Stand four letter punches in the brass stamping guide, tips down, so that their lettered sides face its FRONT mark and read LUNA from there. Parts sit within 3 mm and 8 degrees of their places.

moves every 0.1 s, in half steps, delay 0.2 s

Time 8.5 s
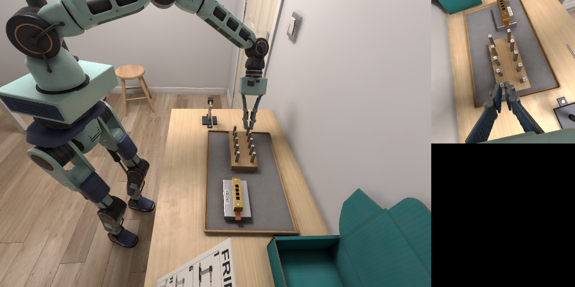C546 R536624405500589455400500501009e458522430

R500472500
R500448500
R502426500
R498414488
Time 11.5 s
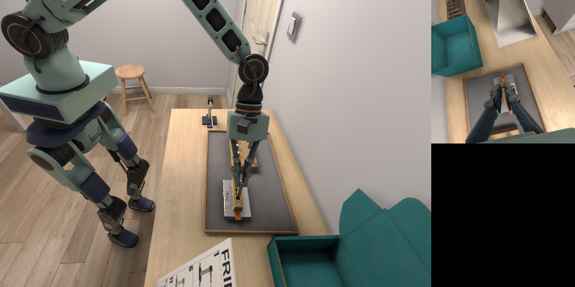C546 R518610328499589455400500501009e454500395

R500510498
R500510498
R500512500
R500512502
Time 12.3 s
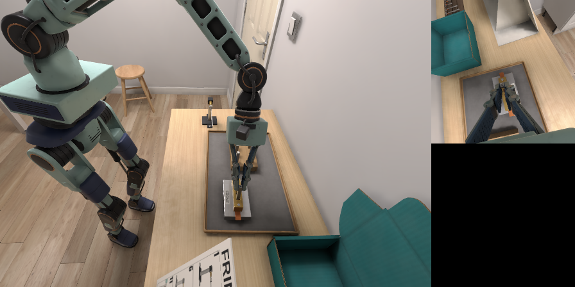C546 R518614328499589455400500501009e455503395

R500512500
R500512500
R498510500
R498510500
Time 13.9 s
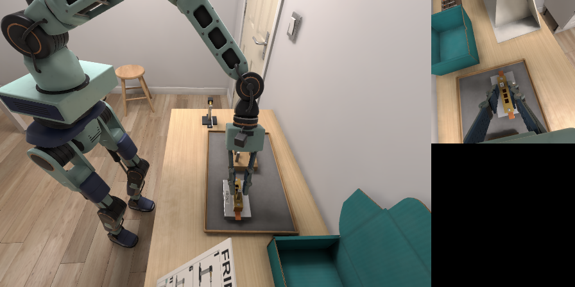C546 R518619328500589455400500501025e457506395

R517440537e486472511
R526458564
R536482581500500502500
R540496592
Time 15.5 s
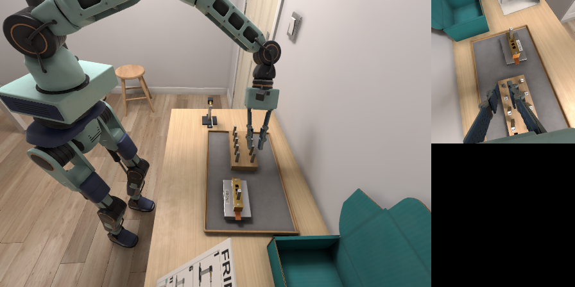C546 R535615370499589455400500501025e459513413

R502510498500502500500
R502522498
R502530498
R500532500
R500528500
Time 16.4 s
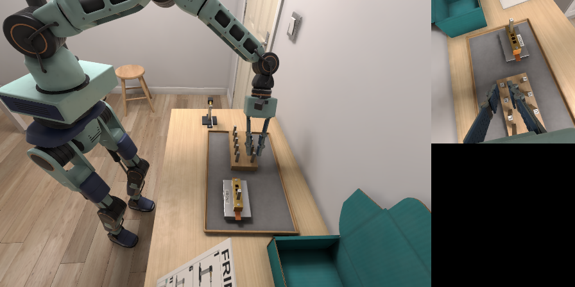C546 R536623369499589455400500502025e461519413

hold
hold
R500498500500500500475
hold
R500500500
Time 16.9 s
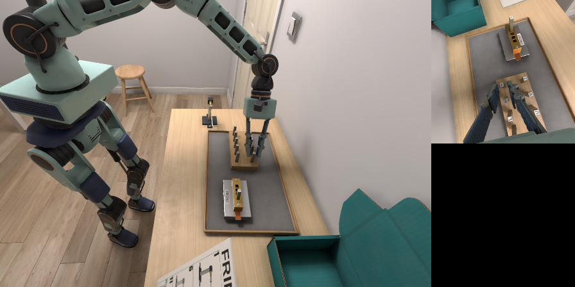C546 R536624369499589455400500502025e461519413

hold
hold
hold
R500492500
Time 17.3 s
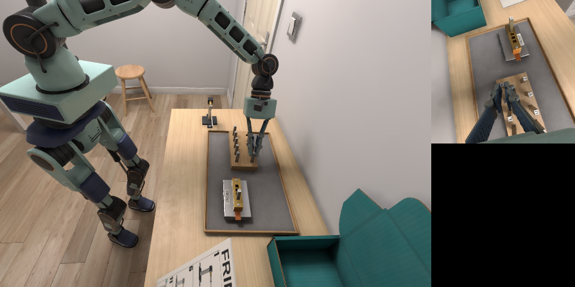C546 R536624369499589455400500502009e461519413

R500474500
R502450500
R500428498
R493416485
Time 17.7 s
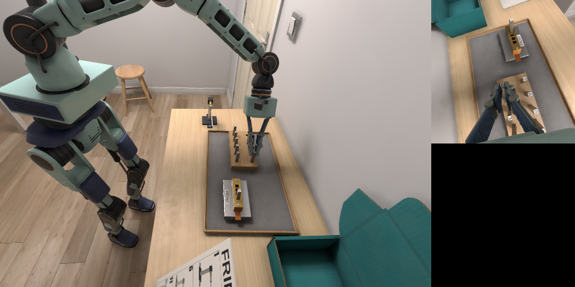C546 R536621369499589455400500502009e461517413

R483420463
R472438438500500500500
R462460418
R457480410
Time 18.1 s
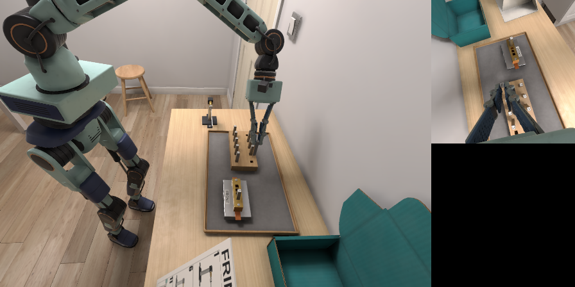C546 R534605366499589455400500502009e456507412

R456490407
R459498412
R462506420498500500500
R470522436
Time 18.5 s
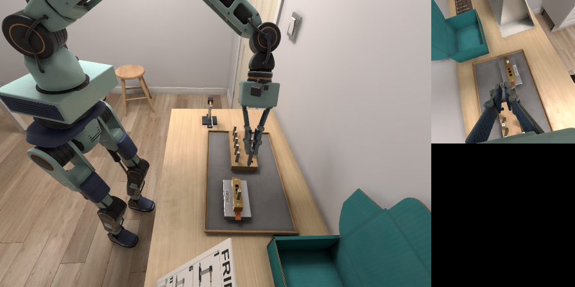C546 R524599344499590456400500502009e451497402

R482542459
R494550481
R499542492
R500526498
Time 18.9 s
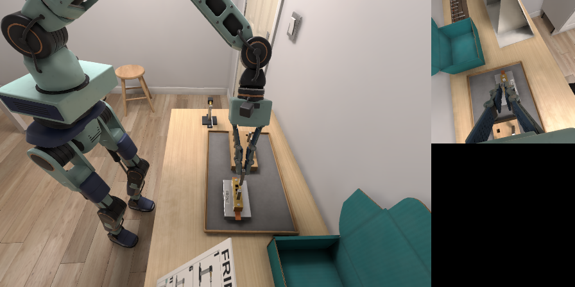C546 R519604333499589455400500502009e452497398

R498512500
hold
R500498500
hold
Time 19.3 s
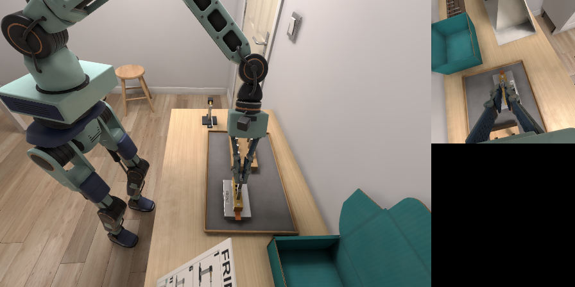C546 R518611332499589455400500502009e454501397

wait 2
R500502500
R500504500
R500506500
R500506500
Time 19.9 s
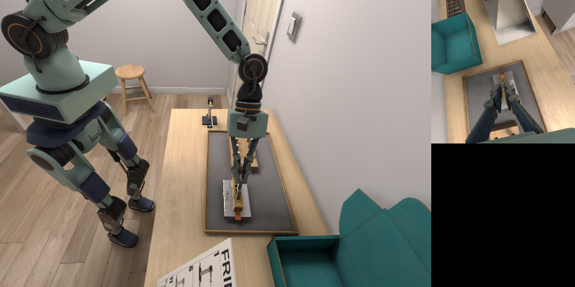C546 R518611332499589455400500502009e454501397

R500508500
R500510500
R500510500
R500512500
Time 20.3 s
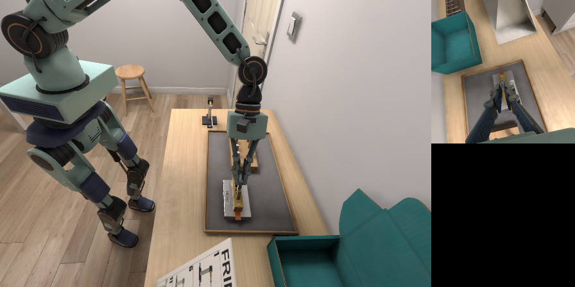C546 R518612332499589455400500502009e454502397

R500512502
R500512502
R500510500
R500510500
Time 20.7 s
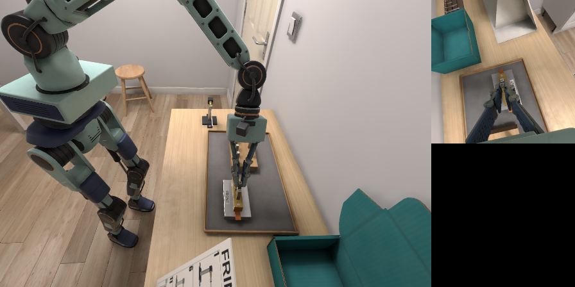C546 R518615332499589455400500502009e455503397

R500512500
R500512500
R500512500
R500510500
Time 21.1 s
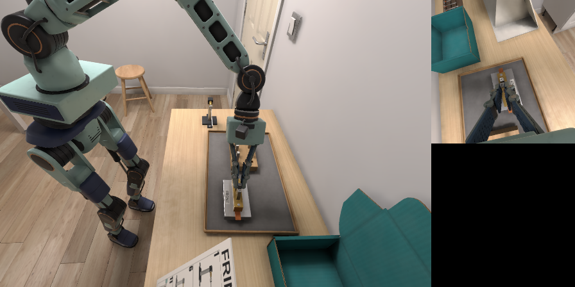C546 R518617332499589455400500502009e456505397

R500508500
R500504500
hold
R500502500502500500500
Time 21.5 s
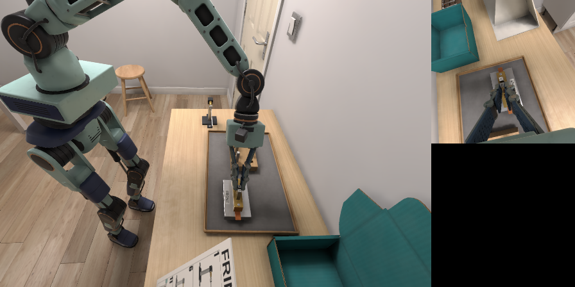C546 R518619332499589455400500502009e457506397

hold
hold
R500502500500500500516
hold
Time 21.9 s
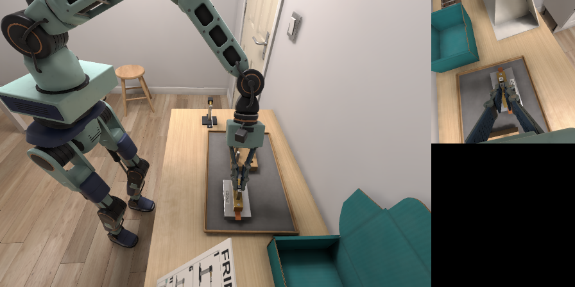C546 R518619332499589455400500502009e457506397

R500502500
hold
R500492500
R500478500
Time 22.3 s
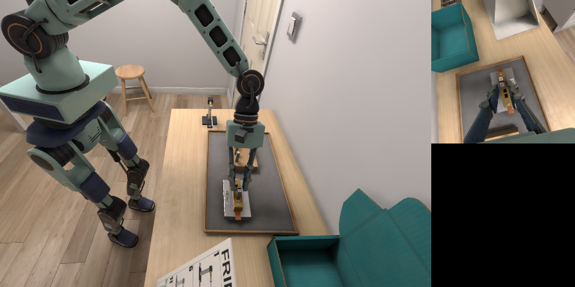C546 R518620332499589455400500502025e457506397

R500460508
R501442524
R505442546e477462521
R505462572
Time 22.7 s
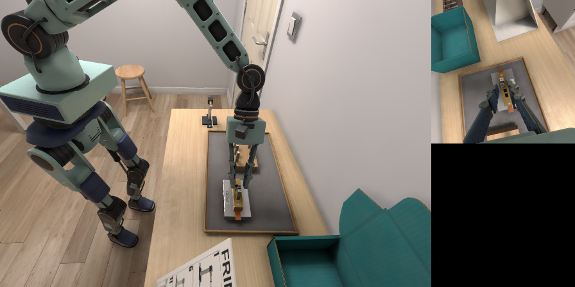C546 R518615332499589455400500502025e455503398

R505486593
R507496600500500502500
R506502599
R506504597502500500500
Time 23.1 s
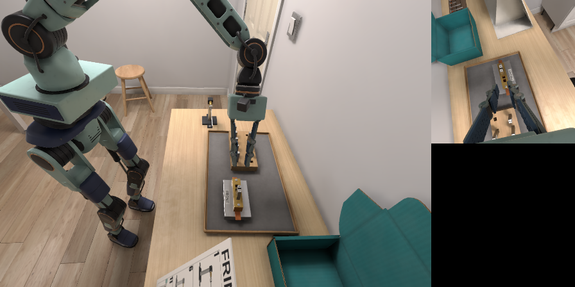C546 R519607347500589455400501502025e451497405

R506506599
R504508599
R505516591502500502500
R505524580
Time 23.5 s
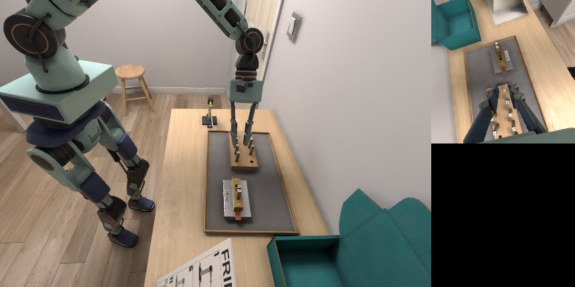C546 R521607369500590456400501501025e450497416

R505530560
R502530532
R500524512
R500512502
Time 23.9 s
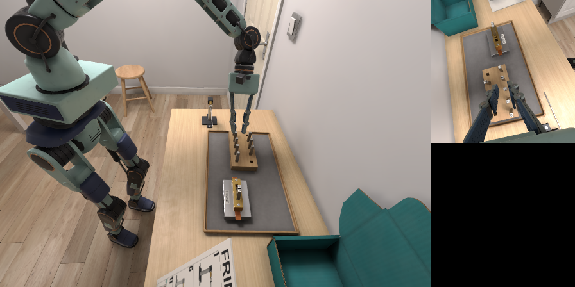C546 R522612386499590456400500501025e450501424

R500504500
hold
hold
R500500500
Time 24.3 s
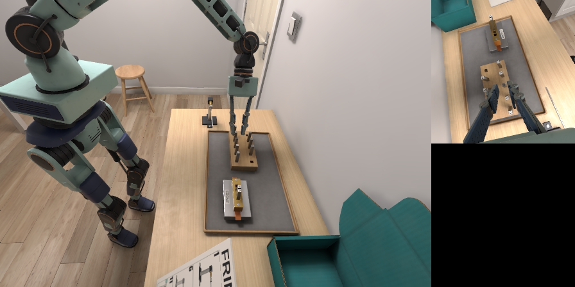C546 R522615387499590457400500501025e451503425

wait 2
R500510498
R498522498
R498530498
R500530500
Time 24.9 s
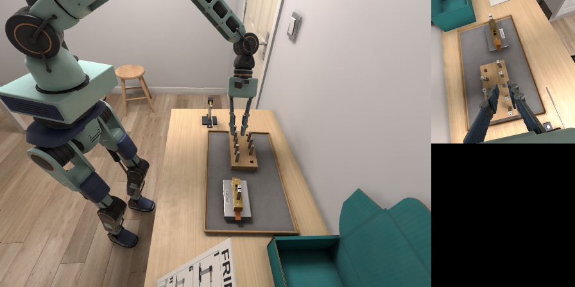C546 R522617387499590457400500501025e451503425

R500528500
R500522500
hold
R500504500
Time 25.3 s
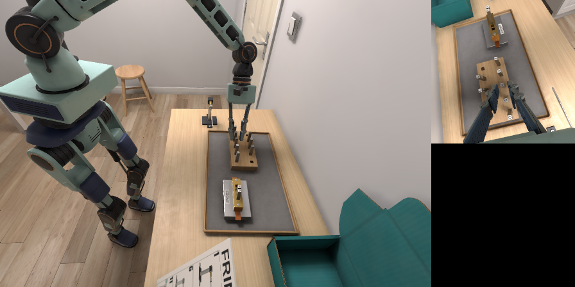C546 R522623387499590457400500501025e453507426

hold
hold
hold
R500500498502500500475
hold
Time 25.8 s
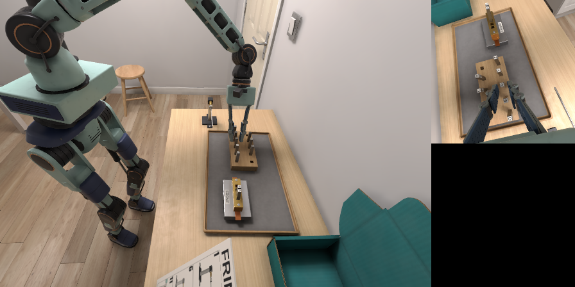C546 R522624387500590457400500501025e453508426

hold
R500500502
hold
hold
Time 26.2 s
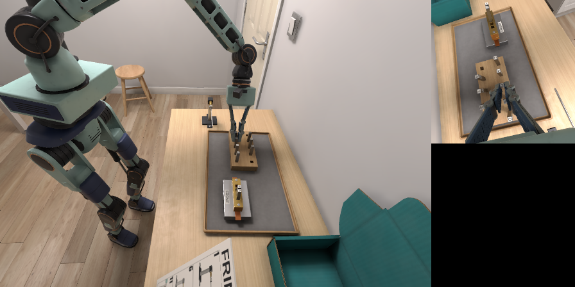C546 R522624387500591458400500501009e453507425

R500490500
R500472500
R500446500
R500420500
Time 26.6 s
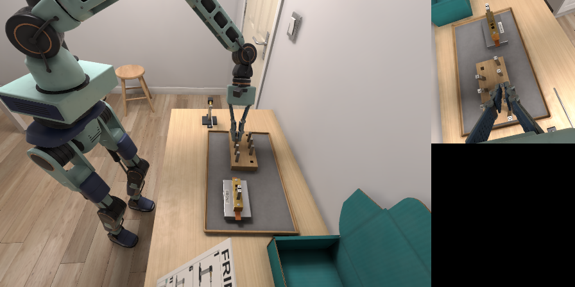C546 R522622387500591458400500501009e453507425

R499412484
R498418458498502500500
R497436429
R495460409
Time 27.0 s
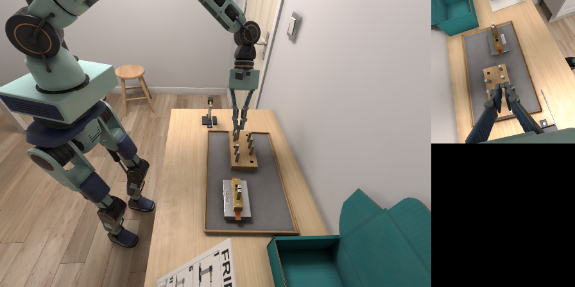C546 R522606385500591458400501501009e448498424

R492478394
R493488389e503490440
R494492391
R494492391
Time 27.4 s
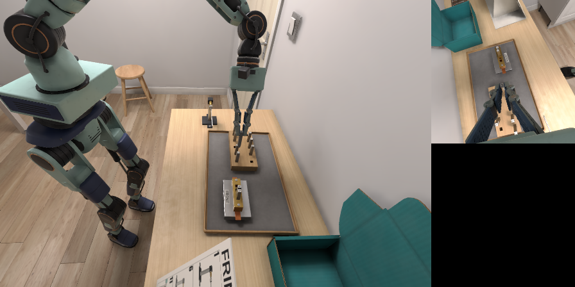C546 R520598364499590457400500502009e447492415

R496498401
R495514418
R495534440
R498552466
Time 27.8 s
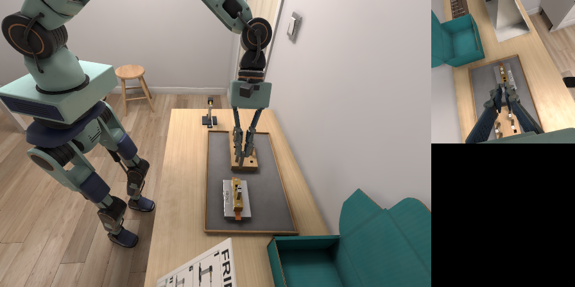C546 R519597342499591457400500502009e448492402

R500554488
R499546496
R500528498
R500512498
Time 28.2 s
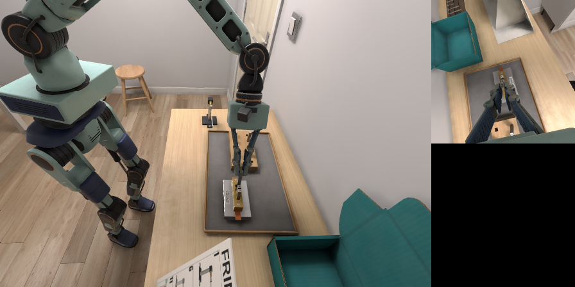C546 R518609335499590457400500502009e453499398

hold
hold
R500500502
hold
hold
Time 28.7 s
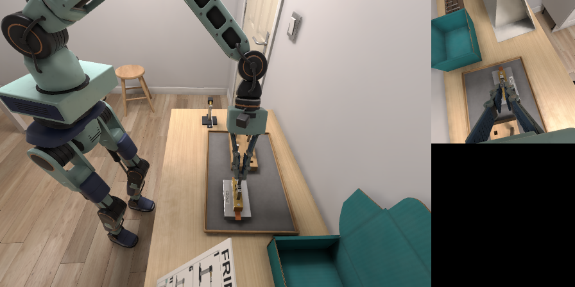C546 R518610335499590457400500502009e453500398

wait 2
R500504500
R500506502
R500508502
R500508502
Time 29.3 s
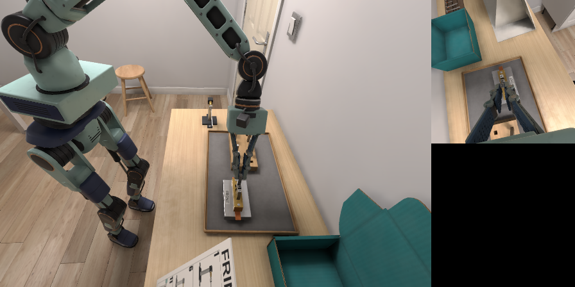C546 R518611335499590457400500502009e453500398

R500508500
R500510500
R500510500
R500510500
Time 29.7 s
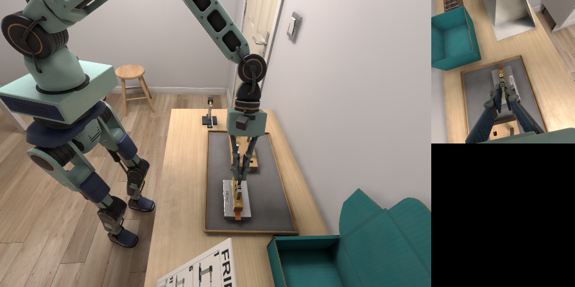C546 R518613335499590457400500502009e454501398

R500510500
R500512502502500500500
R500512502
R498512502
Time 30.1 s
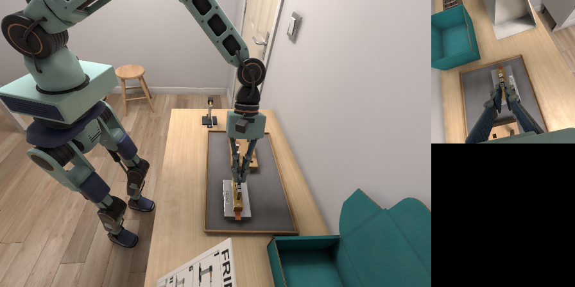C546 R518615335499590457400500502009e455502398

R498512502
R500512502
R500512502
R500510502
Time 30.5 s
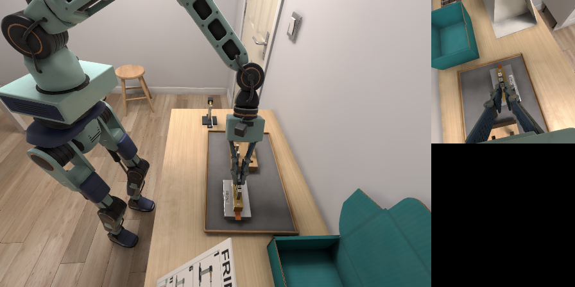C546 R518617335500590457400501502009e455503398

R500506502
hold
hold
R500502502500500500516
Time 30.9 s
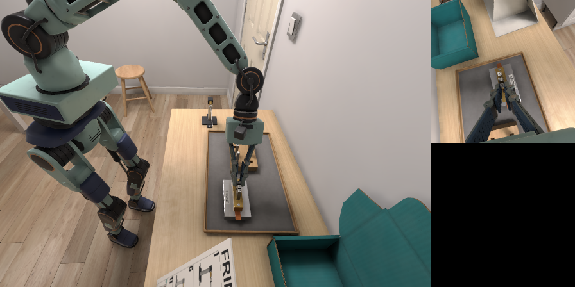C546 R518619335500590457400500502009e456505398

hold
hold
hold
R500494500
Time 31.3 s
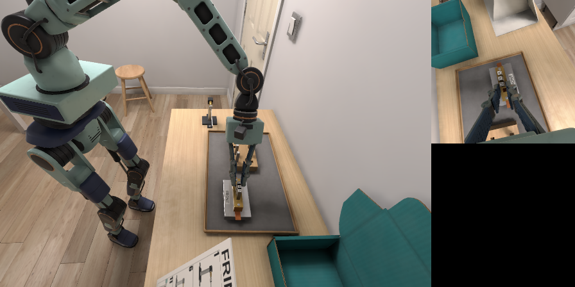C546 R518620335500590457400500502023e456505398

R500480500
R501462506
R506444519
R514440540
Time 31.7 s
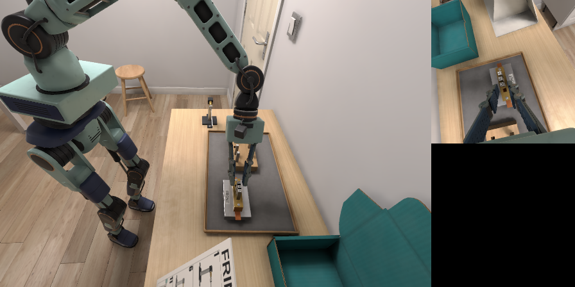C546 R518617335500590457400500502025e455502398

R523458567
R528482586
R532496594498500502500
R531502592
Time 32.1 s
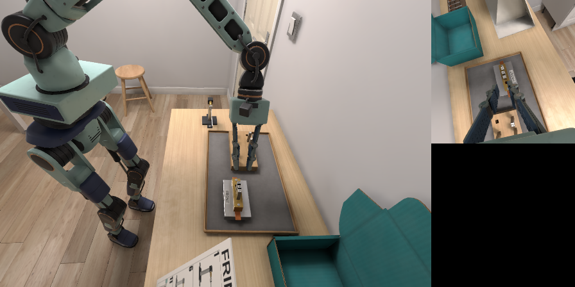C546 R521607344500590457400501502025e452499403

R531504592498500500500
R531506592
R530510592
R529516588
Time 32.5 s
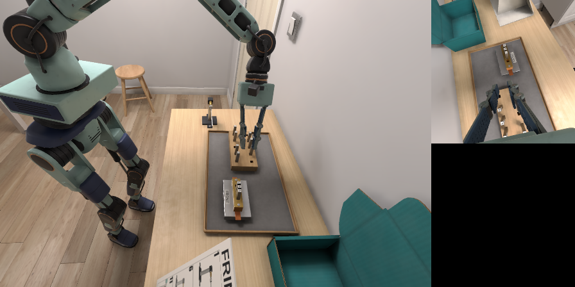C546 R528607364499590456400500502025e454503413

R525524577500500500500
R519530559
R512532532
R504526511500500500500
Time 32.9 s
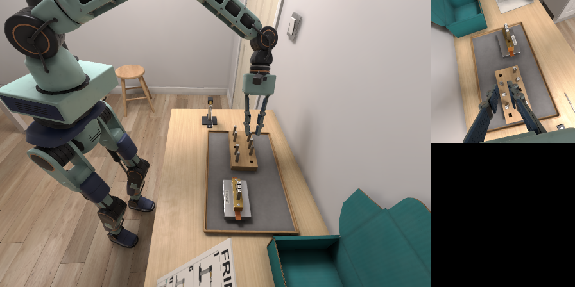C546 R534610383499590456400500502025e456510421

hold
R500504500
hold
hold
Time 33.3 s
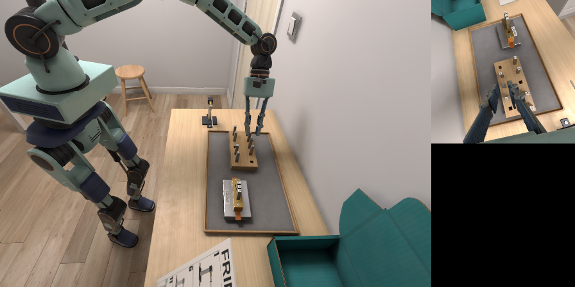C546 R536615388499589455400500502025e458515423

hold
R500510500
R500520498
R500530498
R500530498
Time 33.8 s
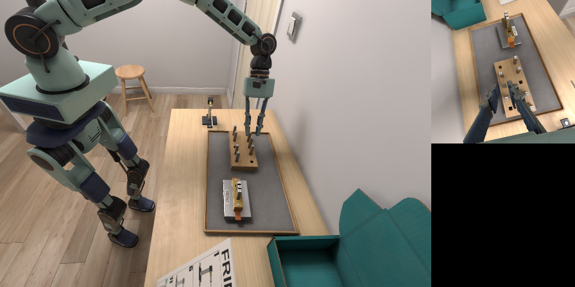C546 R536617387499590455400500502025e458517423

R498526500
R500520500
R500512500
hold
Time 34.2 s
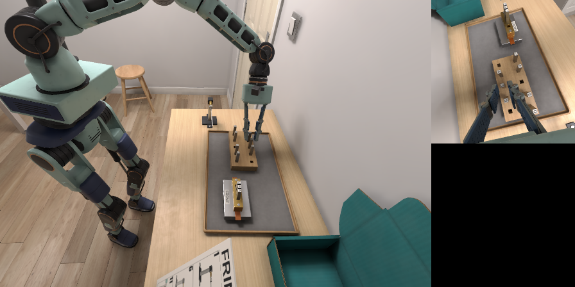C546 R536622387499589455400500502025e459519423

hold
hold
hold
R500500500500500500475
hold
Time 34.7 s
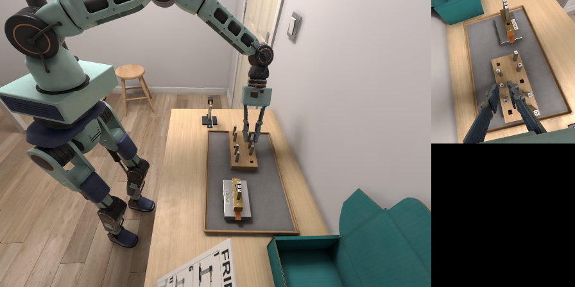C546 R536624387499590455400500502025e459520423

hold
hold
hold
hold
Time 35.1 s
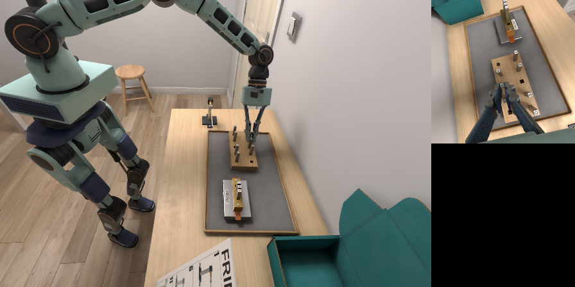C546 R536624387499590455400500502009e459520423

R500490500
R500474500
R502448500
R502422500
